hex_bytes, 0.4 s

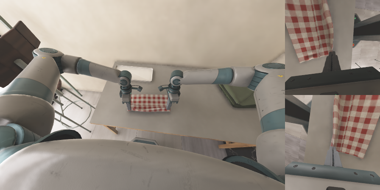R 190 646 292, 0 97 -25, 0 25 97, 2. L -98 647 289, 0 97 -25, 0 -25 -97, 2. Base. Head 8 58. Camera 697, 0 85 53, 100 0 0

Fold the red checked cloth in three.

8078E57519C1803800FFF7FE7077506338067FCFFF800800800800800
